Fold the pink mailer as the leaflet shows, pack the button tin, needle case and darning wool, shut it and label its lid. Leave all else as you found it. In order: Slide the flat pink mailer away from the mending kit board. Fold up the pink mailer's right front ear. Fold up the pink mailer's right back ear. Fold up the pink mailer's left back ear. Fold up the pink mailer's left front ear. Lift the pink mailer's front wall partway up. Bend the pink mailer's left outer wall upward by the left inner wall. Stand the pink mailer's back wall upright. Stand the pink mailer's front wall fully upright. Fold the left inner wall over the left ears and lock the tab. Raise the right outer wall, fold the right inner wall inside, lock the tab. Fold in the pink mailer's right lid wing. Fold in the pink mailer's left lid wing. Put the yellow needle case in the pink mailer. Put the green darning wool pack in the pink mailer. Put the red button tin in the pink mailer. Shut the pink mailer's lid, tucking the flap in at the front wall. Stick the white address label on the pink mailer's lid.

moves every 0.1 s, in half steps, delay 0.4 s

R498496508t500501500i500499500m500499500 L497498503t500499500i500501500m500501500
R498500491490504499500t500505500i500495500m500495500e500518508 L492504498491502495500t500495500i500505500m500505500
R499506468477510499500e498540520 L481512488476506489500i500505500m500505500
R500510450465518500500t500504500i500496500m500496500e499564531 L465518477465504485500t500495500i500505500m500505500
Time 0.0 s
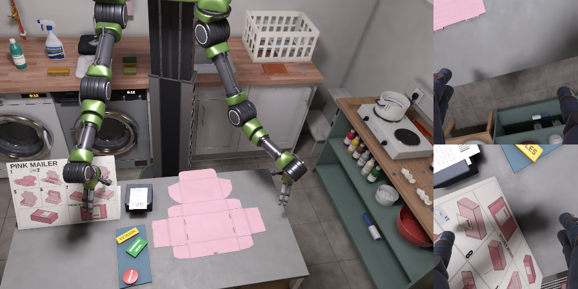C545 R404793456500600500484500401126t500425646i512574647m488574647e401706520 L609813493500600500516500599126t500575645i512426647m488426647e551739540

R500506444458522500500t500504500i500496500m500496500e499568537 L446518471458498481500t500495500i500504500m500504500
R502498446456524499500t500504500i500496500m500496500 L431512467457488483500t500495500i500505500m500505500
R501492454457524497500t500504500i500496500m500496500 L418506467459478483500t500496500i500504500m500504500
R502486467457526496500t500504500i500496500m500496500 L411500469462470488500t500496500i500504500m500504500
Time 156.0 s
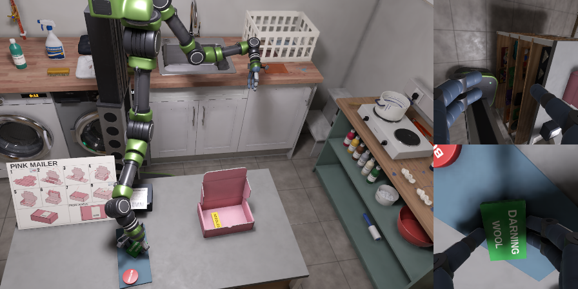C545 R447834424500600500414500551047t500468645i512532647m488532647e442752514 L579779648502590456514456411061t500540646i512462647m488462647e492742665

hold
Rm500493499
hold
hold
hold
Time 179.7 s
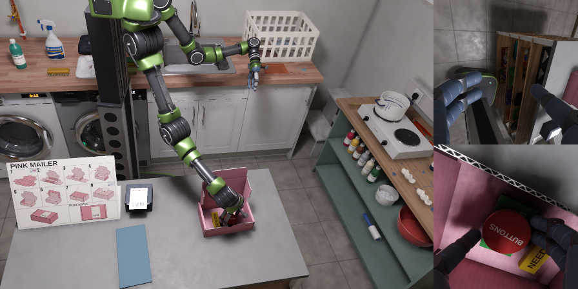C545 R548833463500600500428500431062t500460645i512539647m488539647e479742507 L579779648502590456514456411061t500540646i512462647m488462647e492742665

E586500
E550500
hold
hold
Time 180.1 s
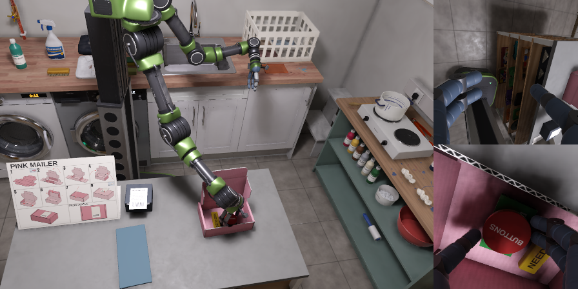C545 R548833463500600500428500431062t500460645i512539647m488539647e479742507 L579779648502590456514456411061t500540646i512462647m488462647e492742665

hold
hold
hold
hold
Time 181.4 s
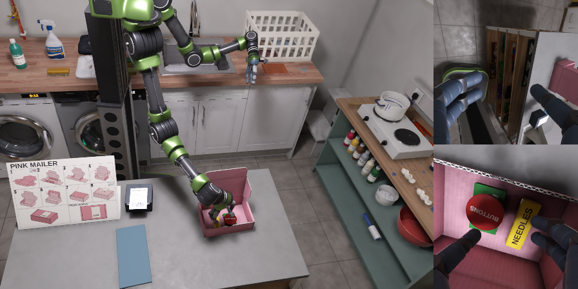C545 R534821460513599507415515450062t500460645i512539647m488539647e462751516 L571759639501585447513447416061t500540646i512462647m488462647e488745662

R440424507508534471500 L453384445480504502500
R450416514509526472500 L452384443482504501500
R462406521507514475500 L452384443482504501500
R481402528506498484500 L455384444482504501500
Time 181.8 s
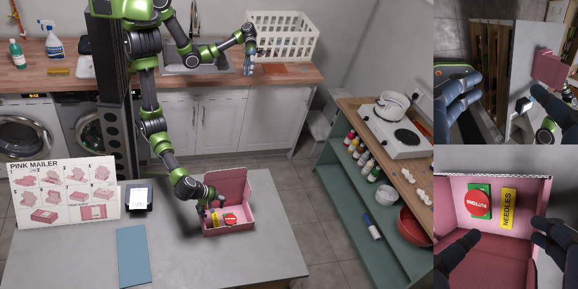C545 R523809460530595508409531471062t500460645i512539647m488539647e452754527 L565740629500578438512438422061t500540646i512462647m488462647e487745661

R501400533504482491500 L457392446482504501500
R521408538503472495500 L468424461485502500500
R539414541501466498500 L482458480
R556416548501464498500 L492484494
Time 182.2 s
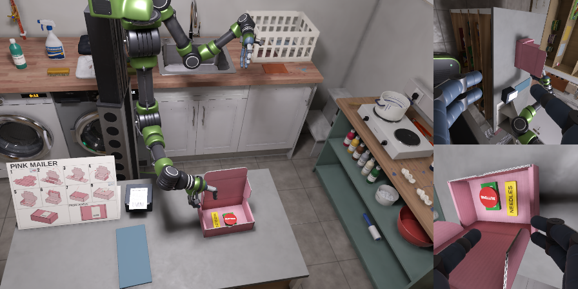C545 R516794463545589509413545482062t500460645i512539647m488539647e447755536 L557720619498572430510431429061t500540646i512462647m488462647e488745659

R572414554501462498500
R582412560501460496500
R585412563501460496500
R585412565503462497500
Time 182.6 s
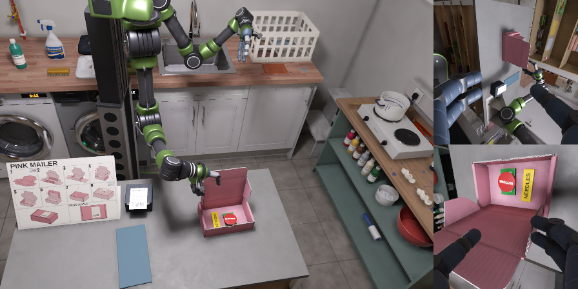C545 R522780469544588517418547468062t500460645i512539647m488539647e449755532 L553711614498567426510427433061t500540646i512462647m488462647e490744658

R586414567503464497500
R586416567503466497500
R586416567501468498500
R586416567502468499500
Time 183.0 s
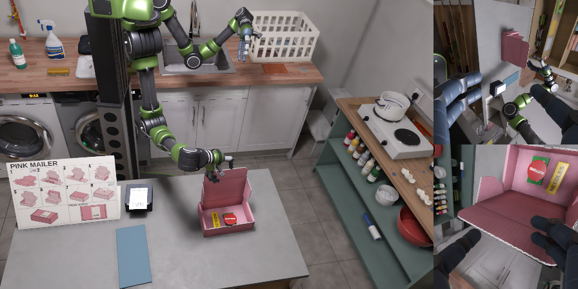C545 R536765479540587527428548451062t500460645i512539647m488539647e456753524 L553711614498567426510426433061t500540646i512462647m488462647e490744658

R587414569502468499500
R587414569502468499500
R582420566502470499500
R556442548502478499500
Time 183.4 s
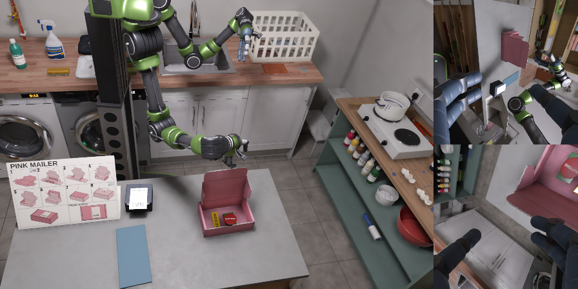C545 R551752490535587535439549438062t500460645i512539647m488539647e467750517 L553711614498567426510426433061t500540646i512462647m488462647e490744658

R529468527
hold
R499494502499500498500
hold
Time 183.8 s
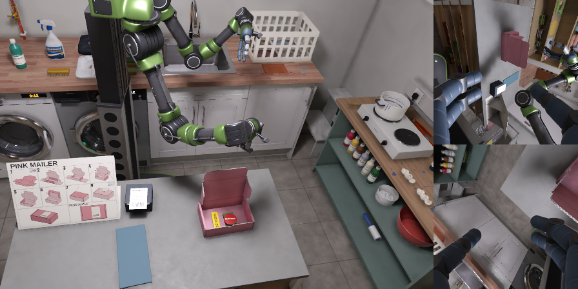C545 R565739501528587541450550429062t500460645i512539647m488539647e482743512 L553711614498567426510426433061t500540646i512462647m488462647e490744658

hold
B501501498
B503503493
B505506486
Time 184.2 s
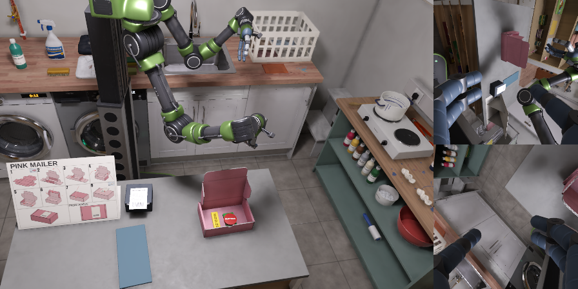C545 R566737502528587542452550428062t500460645i512539647m488539647e483742511 L553711614498567426510426433061t500540646i512462647m488462647e489744658

B508509478
B511512470
B515515462
B517518456
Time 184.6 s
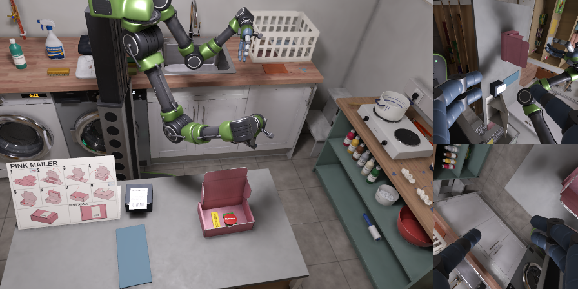C545 R565737500529586541450550429062t500460645i512539647m488539647e482742511 L555711612496567426508426433061t500540646i512462647m488462647e492744658

B520520449
B522522443
B524524437
B526527433
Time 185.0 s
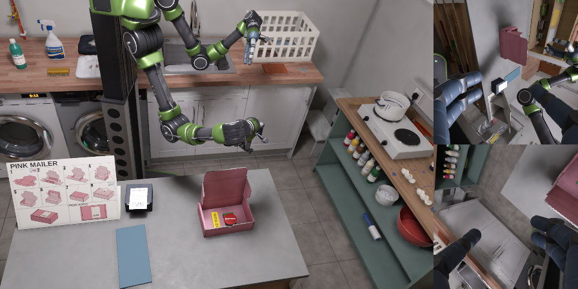C545 R560737492533587538443550435062t500460645i512539647m488539647e479742512 L562711605488567427501426432061t500540646i512462647m488462647e504744656

B528528428
B530529424
L500500503 B531530421
R498500501 B532532419
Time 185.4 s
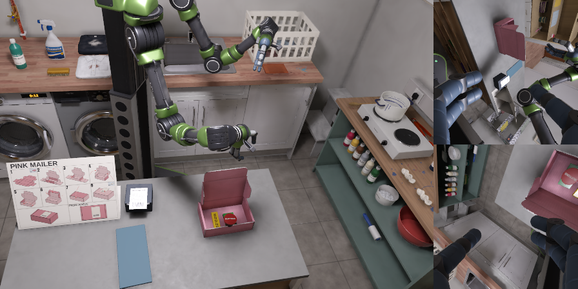C545 R549737479539586531432550447062t500460645i512539647m488539647e473742513 L572711589475567430489426433061t500540646i512462647m488462647e524744651

B533532417
B534532415
B534532415
B533533415
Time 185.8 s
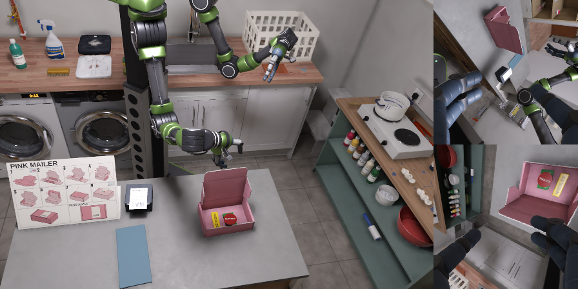C545 R533737466546587521421550464062t500460645i512539647m488539647e466742517 L580711568459567438474426438061t500540646i512462647m488462647e548744639

B533532417
B532531418
B531530421
B530529424
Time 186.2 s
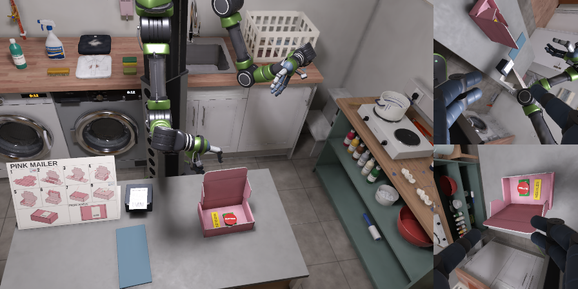C545 R511737456549587509415550485062t500460645i512539647m488539647e460742522 L583711543445567450459426446061t500540646i512462647m488462647e570744619

B528528428
B526526433
B524524438
B522522444
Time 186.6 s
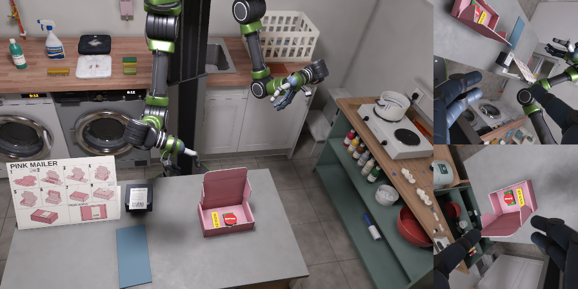C545 R490737452550587497414550506062t500460645i512539647m488539647e456742528 L580711520435567465447426458061t500540646i512462647m488462647e586744597

B519520449
B517518456
B514515463
B511512471
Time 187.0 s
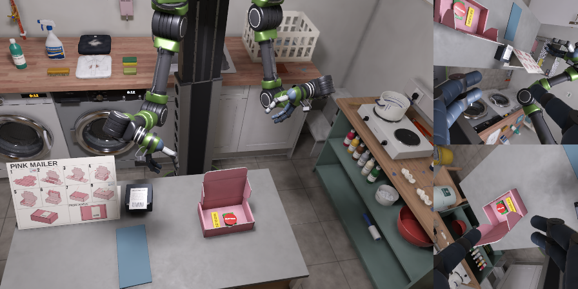C545 R473737453549587488416550522062t500460645i512539647m488539647e454743534 L574711502429567478440426468061t500540646i512462647m488462647e594744577

B508509478
B505506486
B502503493
hold
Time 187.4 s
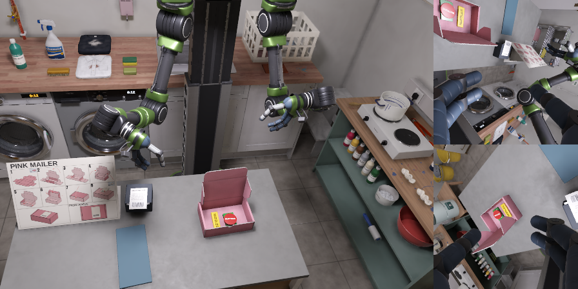C545 R463737455547587482419550531062t500460645i512539647m488539647e453743538 L569711492427567486437426475061t500540646i512462647m488462647e597744564

hold
hold
hold
hold
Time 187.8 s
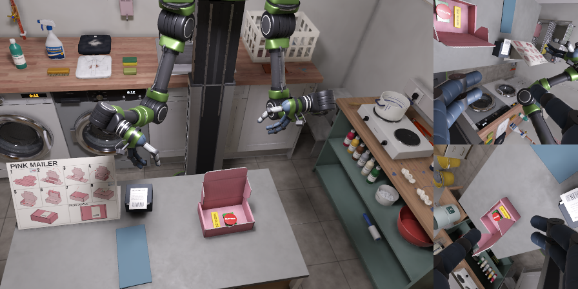C545 R460737455546587481420550533062t500460645i512539647m488539647e453743539 L568711490427567488436426477061t500540646i512462647m488462647e598744561

R502500502 L502502502
R502506504e500508498 L502506504e500508498
R500518504e500518498 L500518504e500518498
R500530504e500532498 L500532504e500532498
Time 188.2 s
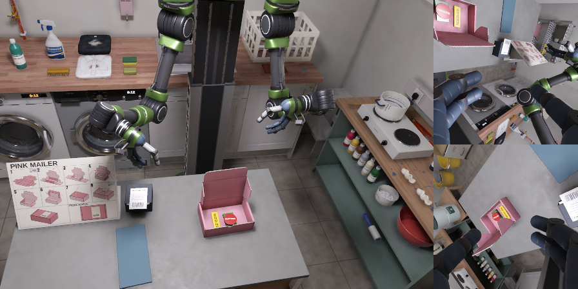C545 R460737455546587481420550533062t500460645i512539647m488539647e453742539 L567711490427567488436426477061t500540646i512462647m488462647e598744561

R500544502e500542498 L500544504e500544500
R500556502e502552500 L500556502e498552502
R502562502e502556502 L502562502e498556504
R502560504e502556502 L502562502e498556502
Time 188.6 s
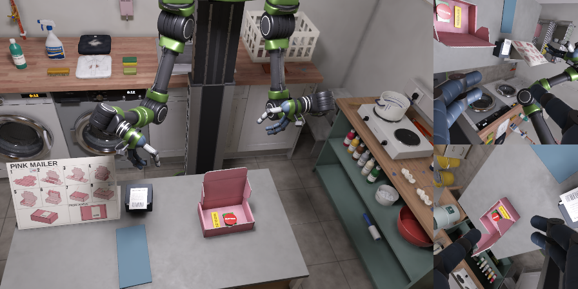C545 R460740456546587481420550533062t500460645i512539647m488539647e453745539 L567713490427567488436426477061t500540646i512462647m488462647e598747561

R502556504e502554500 L502558504e500554502
R500550504e500552498 L500552504e500552498
R500550502e500552498 L500550504e500552498
R500552502e500552498 L500552504e500552498
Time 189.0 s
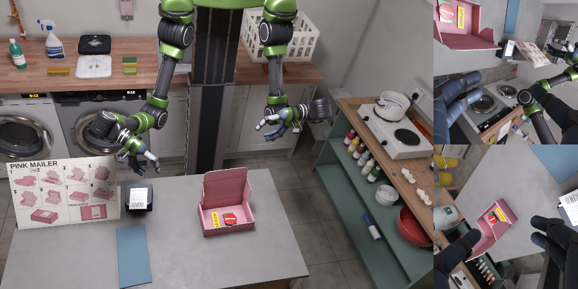C545 R460750455546587481420550533062t500460645i512539647m488539647e453754539 L567723490427567488436426477061t500540646i512462647m488462647e597756562

R500550502e500552498 L500550504e502552498
R500552502e500552498 L502552502e500552498
R502548504e500552496 L502550502e502552496
R502550504e500552496 L502550502e502552496
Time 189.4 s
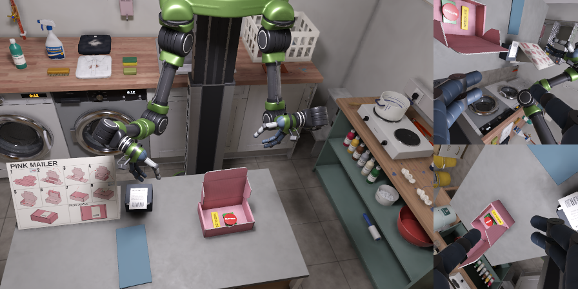C545 R460759456546587481420550533062t500460645i512539647m488539647e453763539 L567732490427567488436426477061t500540646i512462647m488462647e597765562

R502550504e500552496 L500550504e502552498
R500552502e500552498 L500554504e500554500
R500550502e500552498 L500552504e500552498
R500550502e500552498 L500552502e500552498
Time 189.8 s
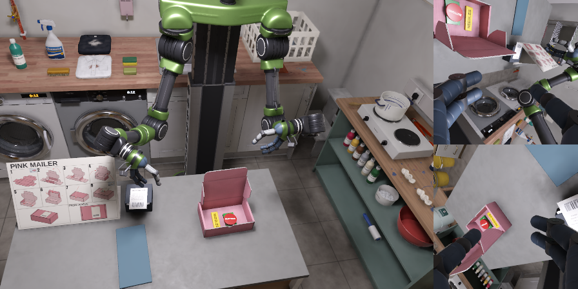C545 R460768456546587481420550533062t500460645i512539647m488539647e453772539 L568741490427567488436426477061t500540646i512462647m488462647e597774562

R500550502e500552498 L500550502e502552498
R500552502e500552498 L502552502e500552498
R500548502e500552496 L502548504e502552496
R502540504e498550494 L502540504e503550492
